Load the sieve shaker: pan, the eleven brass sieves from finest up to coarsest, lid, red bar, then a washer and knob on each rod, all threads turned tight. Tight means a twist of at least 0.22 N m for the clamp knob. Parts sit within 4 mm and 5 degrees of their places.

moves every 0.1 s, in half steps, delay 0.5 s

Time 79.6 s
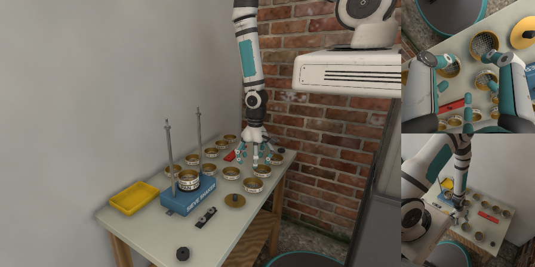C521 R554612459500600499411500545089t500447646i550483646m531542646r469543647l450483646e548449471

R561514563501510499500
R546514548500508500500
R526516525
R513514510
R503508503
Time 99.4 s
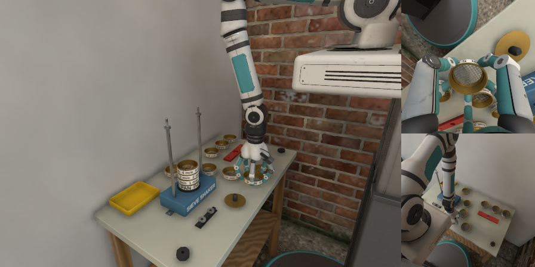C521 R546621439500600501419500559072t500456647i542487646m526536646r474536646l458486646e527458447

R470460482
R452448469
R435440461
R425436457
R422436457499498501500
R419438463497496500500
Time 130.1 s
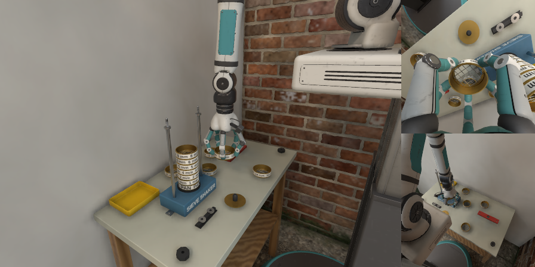C521 R517587434500600501413499550072t500456646i542487646m526536646r474536646l458486646e538425428

R415484521499516501500
R423500536499522501500
R435510537500524500500
R458518526500518500500
R479524513500510500500t500505499i491502498m495493498r505493498l509502498
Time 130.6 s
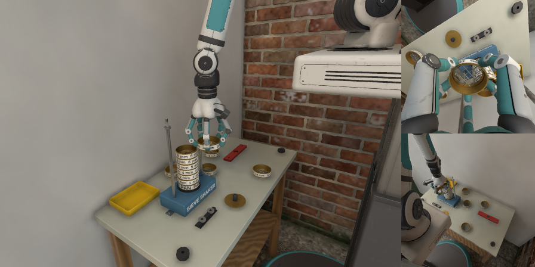C521 R499573422500600501411500545072t500456646i542487646m526536646r474536646l458486646e543418417

R494522506t500502499i497501499m498498499r502498499l503501499
R500518503t500499500i501500500m500501500r500501500l499500500
R503514500
R503508500t500499500i501500500m500501500r499500500l499500500
R503504500t500499500m501501500r499501500
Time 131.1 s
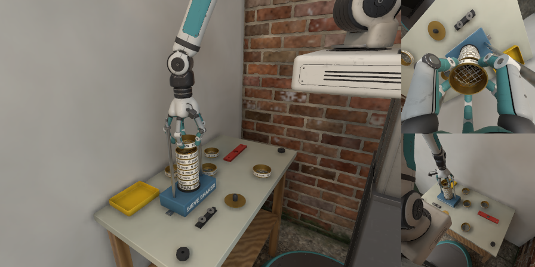C521 R484576429501600500419501559073t500456646i542486646m526536646r474536646l458486646e536426421

R504500501t500497500i503499500m502502500r498502500l497499500
Rt500495500i505498500m503504500r497504500l495498500
Rt500495500
hold
R503496500
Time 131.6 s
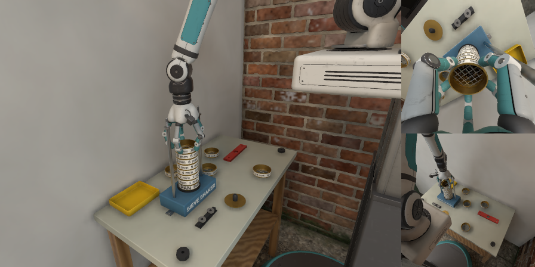C521 R484580429501600500420500559076t500454646i544486646m527538646r473538646l456486647e534429422

R503486500t500496500i504499500m503503500r498503500l496499500
R504474499t500493500i507498500m505506500r496506500l493498500
R508456497t500493500i507498500r496506500l493498500
R513440493i505498500l495498500
R520420488
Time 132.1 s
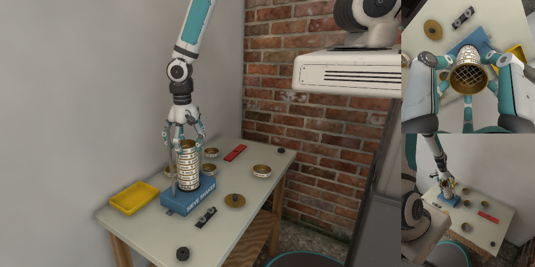C521 R484580429501600500420500559086t500449646i548484646m530541646r470541646l451484647e534429422

R522406486500498500500
R508398494
R489400509500498500500
R466420526
R451450539
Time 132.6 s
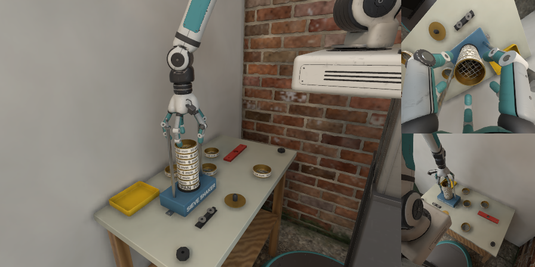C521 R486567428500600500420500559100t500442646i555482646m534547646r466547646l444482647e542419420

R445490550499504499500
R447526557500506500500
R457558561500506500500
R467578560
R477588558501504501500
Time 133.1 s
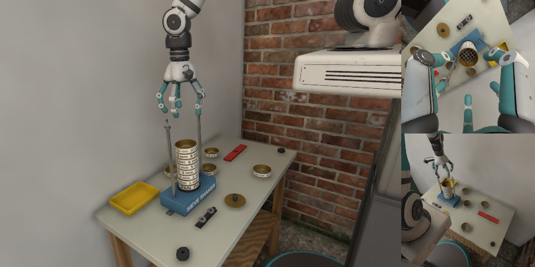C521 R481545431500600500419500558101t500441646i556482646m534547646r466547646l444482647e552410420

R482592555501504501500
R486594551500504503500
R488596550
R491598547
R493600547
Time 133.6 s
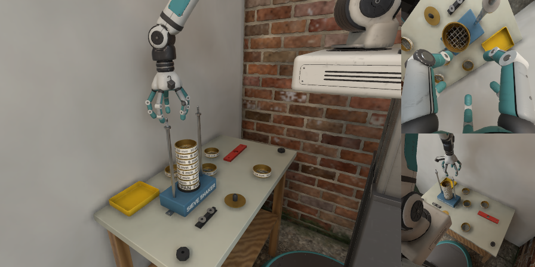C521 R469561447501600500421501562101t500442646i556482646m535547646r466548646l444482647e538425429

R495600542
R498600540501498501500
R499596535501496501500
R502590530501494501500
R502578524501494501500
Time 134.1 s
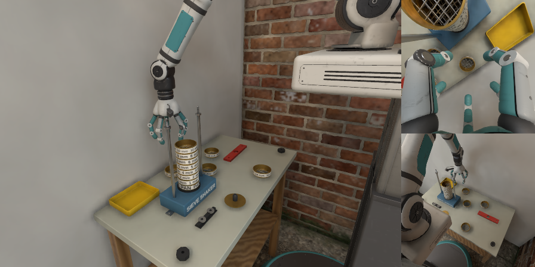C521 R465587460501600499423501563101t500442646i556482646m535547646r466548646l444482647e528447438

R503568520501494501500
R503548511
R504528504
R503510503
R501502501
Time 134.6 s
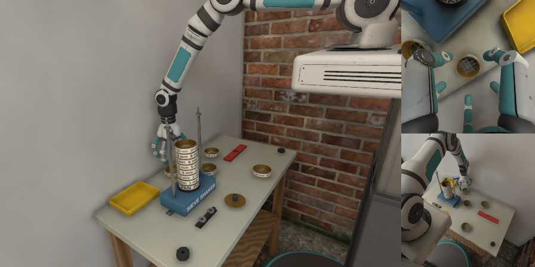C521 R465613469501600500420501560101t500442646i556482646m535547646r466548646l444482647e524470444

hold
hold
R503508500
R504518501t500502500i498501500m499498500r501498500l502501500
R504528501t500506500i495502500m497496500r503495500l505502500
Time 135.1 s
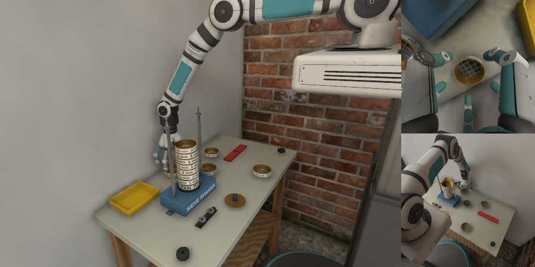C521 R465620471500600500419500559101t500442646i556482646m535547646r466548646l444482647e523478445

R501530501t500509500i492503500m495493500r505493500l508503500
R503528500t500511500i490503500m493491500r506491500l510503500
R503516500t500510500i489503500m493491500r507491500l511503500
R503506500t500503500i495501500m497496500r503496500l505501500
Rt500503499i494502499m496495499r504494499l506502499
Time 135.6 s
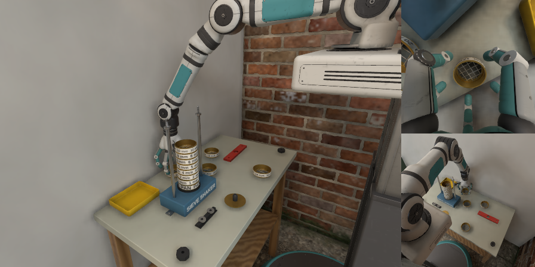C521 R465624471500600501419500559097t500443646i554482646m534546646r467546646l445482647e523482446

Rt500505498i492503497m494493497r506492497l509503497
Rm495493498
Rt500509498i488504497m493490497r508490497l511504497
hold
Rt500508499r507491498
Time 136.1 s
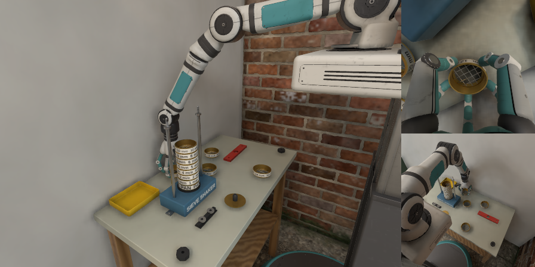C521 R465629471500600500419500559073t500455646i542486646m526536646r474536646l458486646e524486445

R503494500
R503482500
R501468501
R500458500
R503458500
R503470500
hold
R503498500
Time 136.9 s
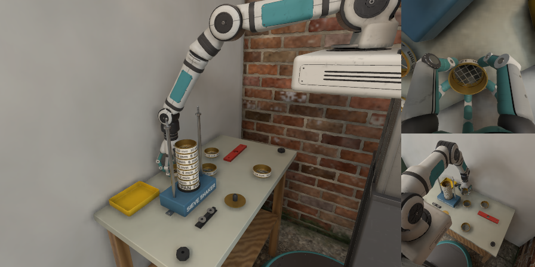C521 R465626471500600501419500559072t500456646i542486646m526536646r474536646l458486646e523483446

hold
hold
hold
R503484500
R503468497
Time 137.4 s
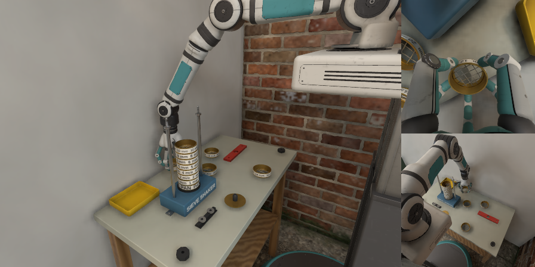C521 R465620471500600501419500559072t500456646i542486646m526536646r474536646l458486646e523478445

R503440491
R505418483
R507400476
R511394472499502499500
R510390467t500508498i489505498r507490497
R511392463500498500500
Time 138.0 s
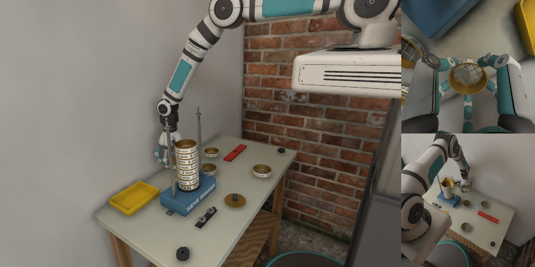C521 R465616470500600501419500559072t500456646i542486646m526536646r474536646l458486646e524471445

R514394460
R517396455499496499500
R518400450499496499500
R519402446499494499500
R522406440499492499500
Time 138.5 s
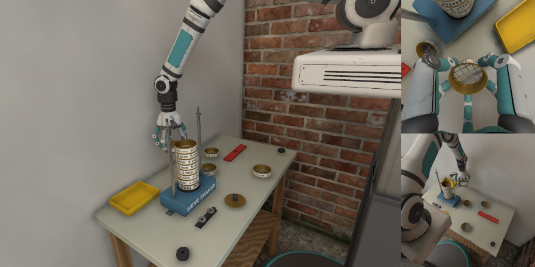C521 R466590463500600500420500560072t500456646i542486646m526536646r474536646l458486646e529446439

R526412436500492500500
R536424429500492500500
R543436425499492499500
R549466430
R550498443
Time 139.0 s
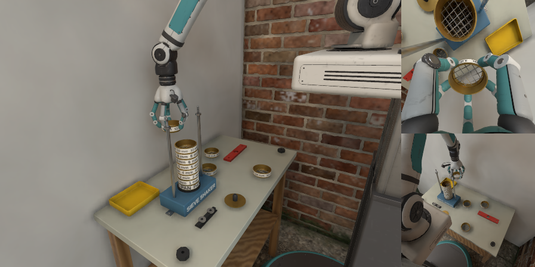C521 R470563450500600500417500556072t500456646i542486646m526536646r474536646l458486646e539424429

R543536461500504500500
R532562478500508500500
R514578497499510499500
R497580511499510501500
R493568516499508501500
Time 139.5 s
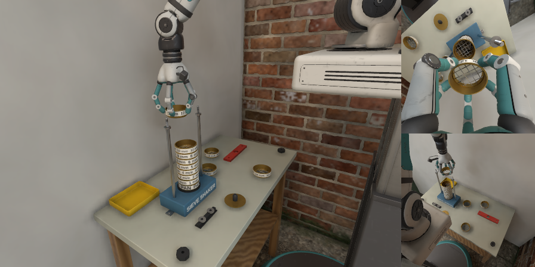C521 R481548431500600500414500551072t500456646i542486646m526536646r474536646l458486646e550411419

R497550511500506500500t500506499i492503498m495493499r506493498l508502499
R500532506t500502500i497501500m498498500r502498500l503501500
R501520501t500499500i501500500m500501500r500501500l499500500
R501512501
R503508500t500499500i501500500m501500500r499500500
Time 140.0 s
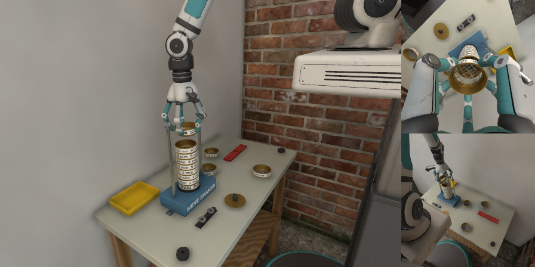C521 R485567428500600500418500557072t500456646i542486646m526536646r474536646l458486646e541421420

R503504500t500499500m501500500r499500500l499500500
Rt500497500i503499500m502502500r498502500l497499500
Rt500495500i506498500m503505500r497504500l495498500
Rm503504500
Rt500497500i503499500m502502500
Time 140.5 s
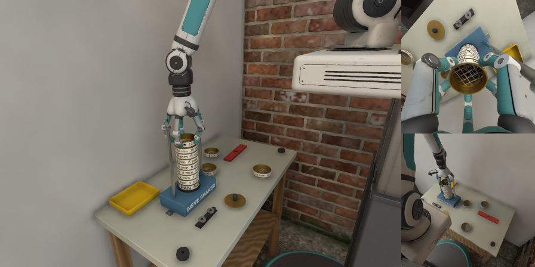C521 R484574429501600500419500559076t500455646i544486647m527538646r473537646l457486646e537425421

R503496500
R503486500t500497500i502500500m501502500r499502500l498499500
R506474500t500498500
R516466496500494500500
R532462487500488500500
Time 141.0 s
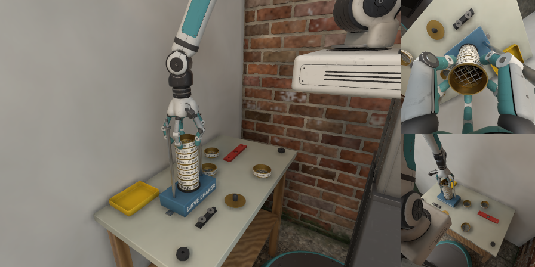C521 R484575429501600500419500559084t500450646i549484647m530541646r470540646l452484646e537425421

R553468474500478500500
R572480467500468500500
R577496470500464500500
R578510478500468500500
R581528495500476500500
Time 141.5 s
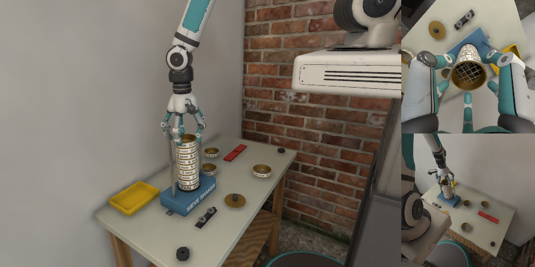C521 R486569428500600500417500556089t500447646i550484647m531543646r469542646l451484646e541420420

R584544512499484499500
R585554530499496499500
R581560543500506500500
R577562553500512500500
R574562556500516500500
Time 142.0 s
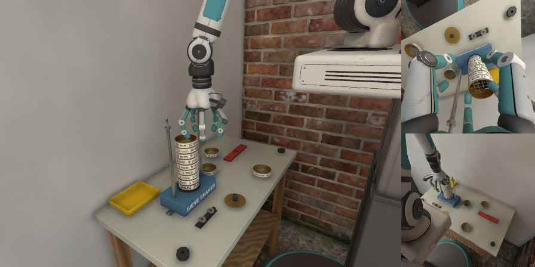C521 R504568421500600501405500532089t500447646i550484647m531543646r469542646l450483646e548413417

R571562559500518500500
R573562560500516500500
R571562562500516500500
R570560563501516501500
R569560562501516501500
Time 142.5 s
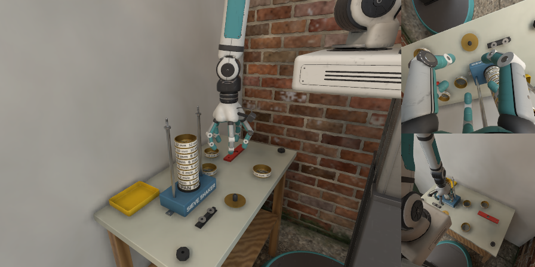C521 R525584431500600500406500533089t500447646i550484647m531543646r469542646l450483646e541422429

R570562560500516500500
R567562560501516499500
R564558557503514500500
R554550548503512500500
R543542536500508500500
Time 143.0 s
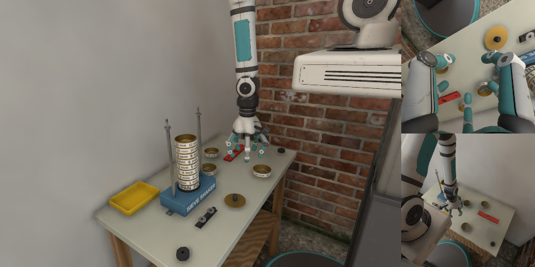C521 R543601448500600500412500547089t500447646i550484647m531543646r469542646l450483646e540438453

R524532521500504500500
R511522508
R503510500
R501502499
hold
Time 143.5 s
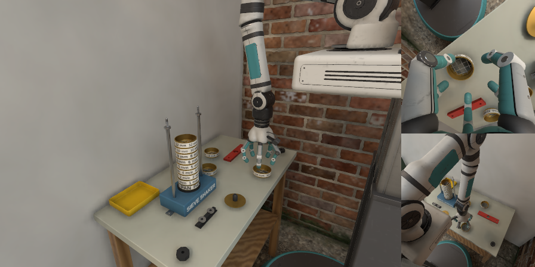C521 R559616462500600500418500558089t500447646i550484647m531543646r469542646l450483646e550454475

hold
R500508500
R500520500t500501500i498500500m499499500r501499500l501501500
R501530499t500505500i495501500m497496500r503496500l504502500
R501534499m495493500
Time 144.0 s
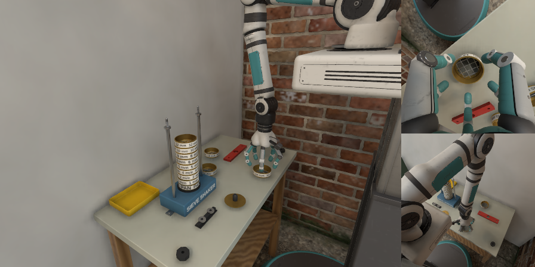C521 R562620464500600500419500559089t500447646i550484647m531543646r469542646l450483646e551457477

R503528500t500505500i495502500m497496500l504501500
R503518500t500505500i495502500m498496500r503497500l504501500
Rt500505500i495502500m498497500r503497500l504501500
Rr503497500l504501500
Rt500501500r501498500l502501500
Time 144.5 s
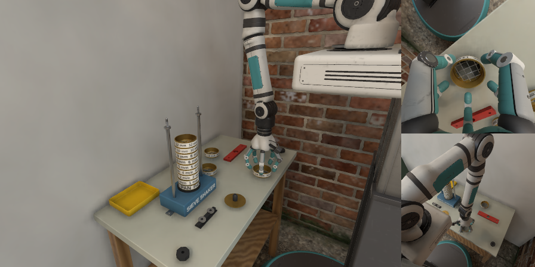C521 R561626464500600500419500559082t500451646i547485647m529540646r471540646l453485646e550464478

Rt500504499i493502498m496494499r504494499l506502499
R500484500t500508498i488504497m493490497r507490497l510503498
R500470500t500509498m493490497l511504498
R501460499r507491497
R503458500l510504497
R503472500
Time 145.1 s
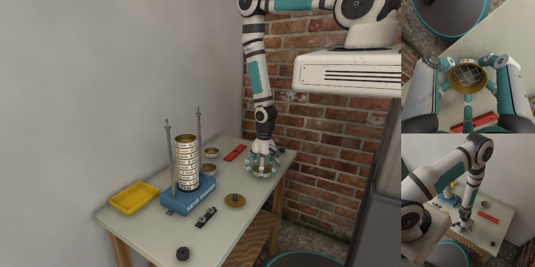C521 R562629464500600500419500559074t500455647i543486647m527537646r473537646l457486646e550466479

hold
R501498499
hold
hold
hold
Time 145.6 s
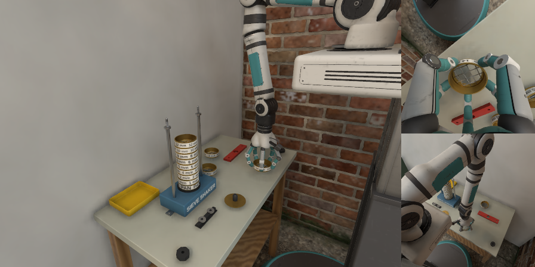C521 R562620464500600500419500559072t500456646i542487646m526536646r474536646l458486646e551457477

hold
R500500500
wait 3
R501488499
R497476494
R483462483500498500500
R469452469500496500500
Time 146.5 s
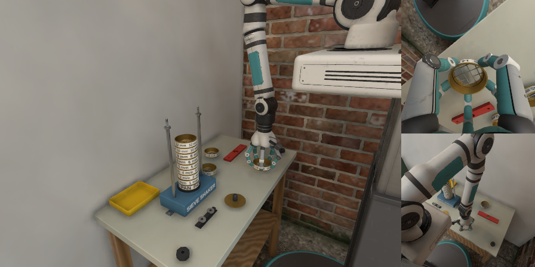C521 R561621464500600500419500559072t500456646i542487646m526536646r474536646l458486646e551458477

R453440457500494500500
R443432447500492500500
R439428440500490500500
R437428441500490500500
R437428444499490501500
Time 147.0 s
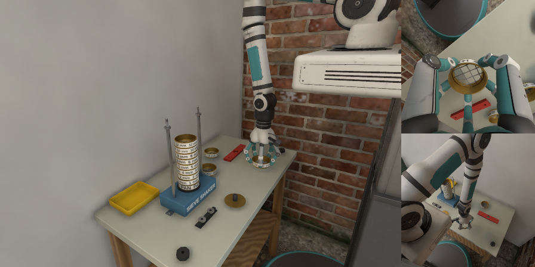C521 R558613461500600500418500558072t500456646i542487646m526536646r474536646l458486646e548450471

R439430445499490501500
R439430445499490501500
R437430444500490500500
R436430445500490500500
R434430447500492500500
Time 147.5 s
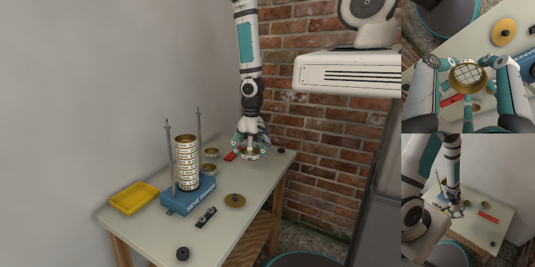C521 R541595446500600500414500551072t500456646i542487646m526536646r474536646l458486646e541430446

R432432447499492501500
R426434453499494501500
R419440463
R412448475500504500500
R405466497500514500500
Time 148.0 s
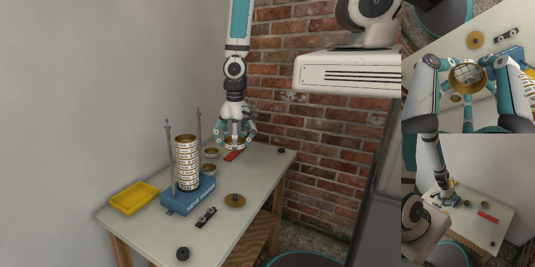C521 R523577431500600501410500543072t500456646i542487646m526536646r474536646l458486646e547415425

R403482517499522501500
R414498531499524501500
R432508535499524501500m492491497r508491497l510503498
R459518524500518500500
R480522514t500506498i492503498m494493498r506493498l508502498
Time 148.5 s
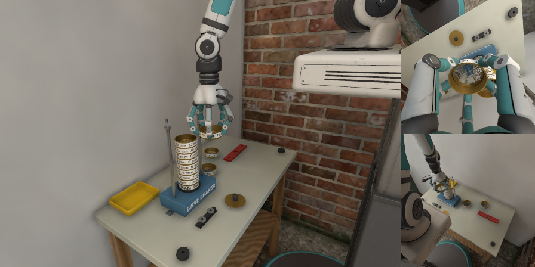C521 R500562423500600501410500544072t500456646i542487646m526536646r474536646l458486646e550411417

R494520506501502501500t500502499i497501499m498498499r502498499l503501499
R501516501500502503500t500499500i501500500m501500500r500501500l499500500
R503514500m501500500
R504510501t500499500i501500500m501500500r500501500l499500500
Rt500499500i501500500m500501500r499501500l499500500
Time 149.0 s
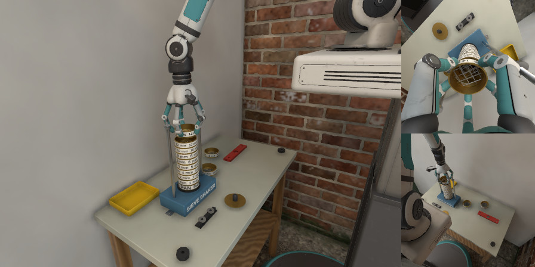C521 R484566429501600500419501559072t500456646i542487646m526536646r474536646l458486646e542419420

Rt500497500i503499500m501503500r498502500l497499500
Rt500494500i506498500m503505500r497504500l495498500
Rt500495500i505498500
hold
hold
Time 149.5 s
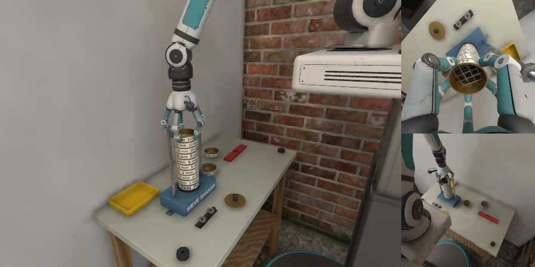C521 R484569429500600500420500560077t500454646i544486647m528537646r473538646l456486646e540421421

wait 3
R504486501t500498500i502499500m501501500r499501500l498500500
R506470500
R516448498500504500500
R528436500500508500500
R536436518500510500500
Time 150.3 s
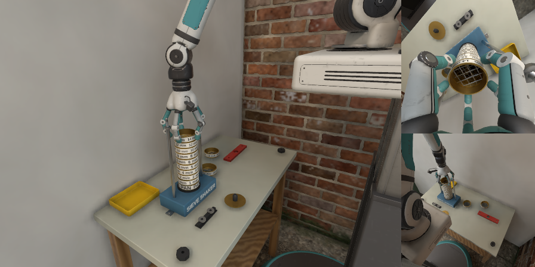C521 R484569429500600500420500560087t500449646i549484647m530542646r470542646l451484646e540421421

R537444542500510500500
R530456572499508499500
R522470595499508499500
R515488607500510500500
R511502609501512499500
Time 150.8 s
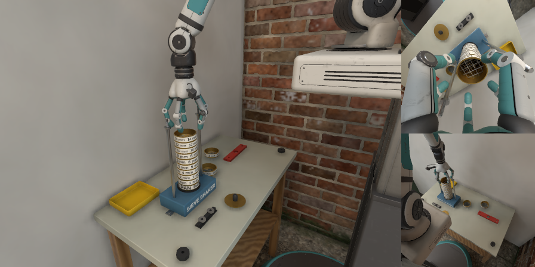C521 R489557430500600500423500563089t500447646i550483646m531543646r469542646l450484646e550412420

R511520606501512499500
R512536602503512500500
R516554595
R516566586501500501500
R519574578500496500500
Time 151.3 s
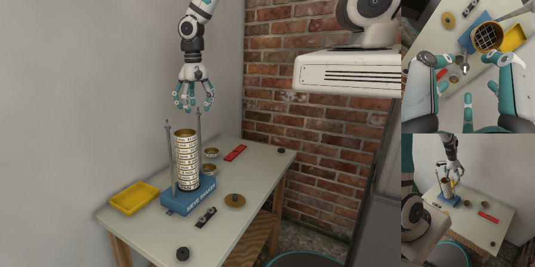C521 R494551455500600499429501570089t500447646i550483646m531543646r469542646l450484646e555410431

R521580573501494501500
R523584568501492501500
R523586565501490501500
R523588562501488501500
R523588559501488501500
